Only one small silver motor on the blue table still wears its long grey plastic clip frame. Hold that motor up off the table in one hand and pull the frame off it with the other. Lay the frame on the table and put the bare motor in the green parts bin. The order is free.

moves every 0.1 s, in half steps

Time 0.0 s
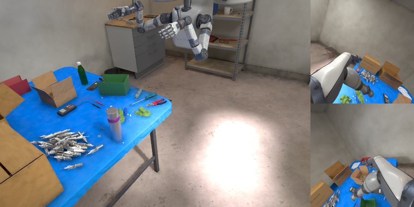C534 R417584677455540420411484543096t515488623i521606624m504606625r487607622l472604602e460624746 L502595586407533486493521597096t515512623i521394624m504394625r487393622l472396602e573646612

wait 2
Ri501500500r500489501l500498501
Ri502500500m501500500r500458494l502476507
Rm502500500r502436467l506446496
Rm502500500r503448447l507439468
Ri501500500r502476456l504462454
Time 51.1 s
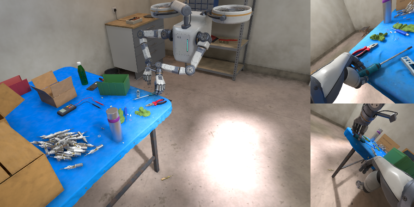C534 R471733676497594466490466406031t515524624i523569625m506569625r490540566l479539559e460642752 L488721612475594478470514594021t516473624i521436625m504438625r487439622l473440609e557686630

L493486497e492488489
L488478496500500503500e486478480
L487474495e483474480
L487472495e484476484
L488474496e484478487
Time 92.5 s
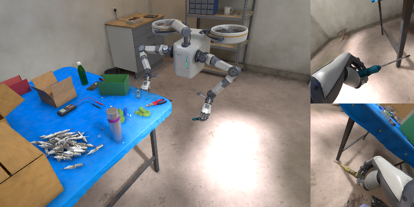C534 R465760667507600497456500410014t515531624i524561625m506561625r490542556l478542551e457678748 L576779596468595496526513596021t515473624i521437625m504437625r488440621l473440609e641687617

R500464500e498460497 L500464500e498464501
R500472500e498466494 L500470500e497468500
R500478500e498474497 L500476500e497476500
R500484500e500484500 L500484500e500484500
R500490500e501492502 L500490500
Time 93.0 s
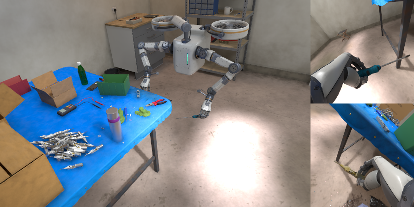C534 R464754667507600497456500410014t515531624i524561625m506561625r490542556l478542551e457670747 L576774596468595496526513596021t515473624i521437625m504437625r488440621l473440609e640680617

hold
Lt504476492r500501500
hold
hold
R500496500 L500496500
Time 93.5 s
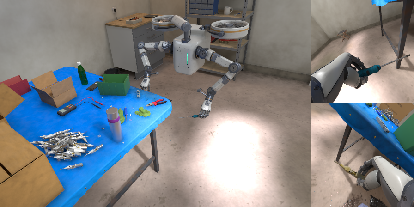C534 R465753667507600497456500410014t515531624i524561625m506561625r490542556l478542551e457669747 L576773596468595496526513596021t515473624i521437625m504437625r487440622l473440609e640679617

R500486500e500488500 L500486500e500488500
R500472500e500472500 L499472498e500472500
R500458500e500460500 L499458498e500458500
R500450500e502454503 L500450500e503450500
R500448500e502454503 L501448502e503450500
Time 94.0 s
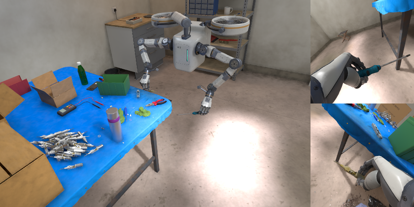C534 R465743667507600497456500410014t515531624i524561625m506561625r490542556l478542551e457661748 L576763596468595496526513596021t515473624i521437625m504437625r487440622l473440609e641671617

R500454500e501456502 L501454502e500454500
R500454500e500456500 L500456500e500456500
R500456500e500456500 L499456498e500456500
R500458500e499458498 L500456500e500456500
R500460500e499458498 L500458500e500458500
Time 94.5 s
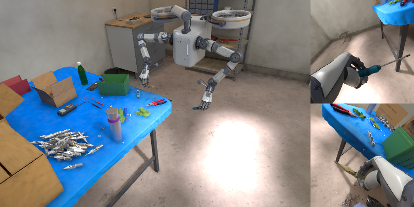C534 R465731667507600497456500410014t515531624i524561625m506561625r490542556l478542551e457649748 L576751596468595496526513596021t515473624i521437625m504437625r487440622l473440609e641659617

R500462500e498460497 L500462500e500462500
R500476500e498468494 L500476500e497474500
hold
L500498500
hold
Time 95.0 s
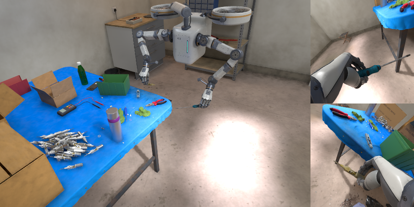C534 R465727667507600497456500410014t515531624i524561625m506561625r490542556l478542551e457643747 L576747596468595496526513596021t515473624i521437625m504437625r487440622l473440609e640653617

hold
hold
R498478487 L495476496501504504500
R494454470 L491450494503508510500
R490436458 L486428490504510517500
R485426452 L481416491506512518500
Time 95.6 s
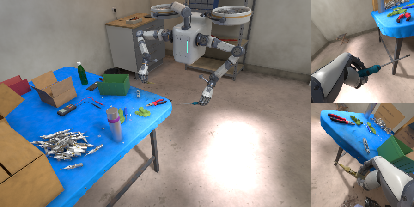C534 R463719662507600497456500410014t515531624i524561625m506561625r490542556l478542551e456642746 L574738595461592499530513594021t515473624i521437625m504437625r487440622l473440609e643646618

R477416447503502500500 L480406489507514520500
R470414448504506499500 L476406490507514520500
R461414449506508498500 L460414492506506518500
R455416454508510497500 L439424494503498515500
R454422459508510497500 L423446498501488512500
